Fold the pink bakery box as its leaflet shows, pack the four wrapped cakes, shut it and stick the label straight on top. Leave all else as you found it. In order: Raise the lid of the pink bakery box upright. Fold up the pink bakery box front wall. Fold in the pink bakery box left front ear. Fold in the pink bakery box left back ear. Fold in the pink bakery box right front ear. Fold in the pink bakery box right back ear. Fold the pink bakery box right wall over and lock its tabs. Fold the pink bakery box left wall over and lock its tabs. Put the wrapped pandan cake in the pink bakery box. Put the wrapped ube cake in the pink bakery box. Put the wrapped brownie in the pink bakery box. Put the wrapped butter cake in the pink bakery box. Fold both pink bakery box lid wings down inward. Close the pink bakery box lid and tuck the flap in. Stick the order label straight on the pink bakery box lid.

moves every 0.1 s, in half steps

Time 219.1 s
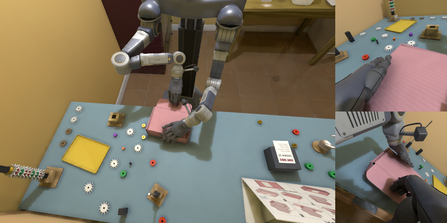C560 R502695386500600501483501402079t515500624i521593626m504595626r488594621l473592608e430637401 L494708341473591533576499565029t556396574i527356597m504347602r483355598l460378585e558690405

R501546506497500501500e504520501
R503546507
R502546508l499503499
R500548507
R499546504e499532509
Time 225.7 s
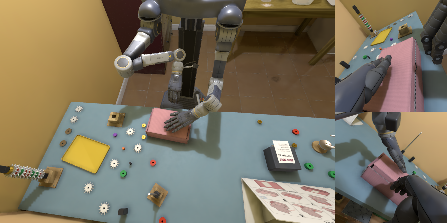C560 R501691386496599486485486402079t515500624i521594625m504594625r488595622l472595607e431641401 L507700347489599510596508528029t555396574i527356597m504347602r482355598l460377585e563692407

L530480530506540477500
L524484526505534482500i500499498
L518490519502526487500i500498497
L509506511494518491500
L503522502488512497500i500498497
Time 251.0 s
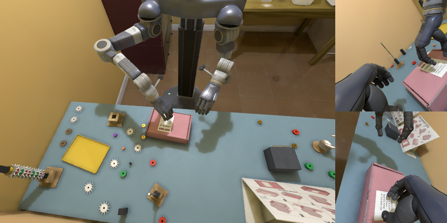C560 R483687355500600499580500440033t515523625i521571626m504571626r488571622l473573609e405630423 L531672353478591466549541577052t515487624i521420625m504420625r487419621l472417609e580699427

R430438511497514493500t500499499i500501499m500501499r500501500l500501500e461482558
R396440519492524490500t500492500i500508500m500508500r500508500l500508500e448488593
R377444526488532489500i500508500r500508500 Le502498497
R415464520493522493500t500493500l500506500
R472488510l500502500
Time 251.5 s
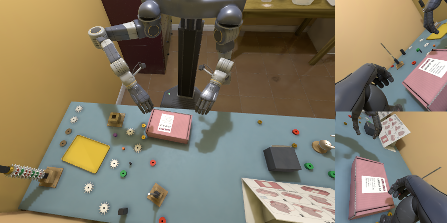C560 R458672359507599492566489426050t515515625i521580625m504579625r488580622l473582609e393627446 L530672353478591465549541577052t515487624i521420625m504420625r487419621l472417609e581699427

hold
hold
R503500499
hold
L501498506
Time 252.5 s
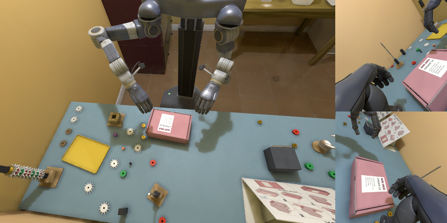C560 R458672359507599492566490426051t515514624i521580625m504580625r488581622l473583609e393627446 L531672353478591466549541577052t515487624i521420625m504420625r487419621l472417609e580699427

hold
hold
hold
hold
hold
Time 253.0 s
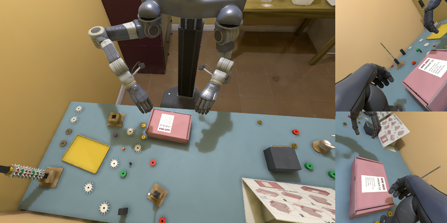C560 R458672359507599492566490426051t515514624i521580625m504580625r488581622l473583609e393627446 L531672353478591466549541577052t515487624i521420625m504420625r487419621l472417609e580699427

done
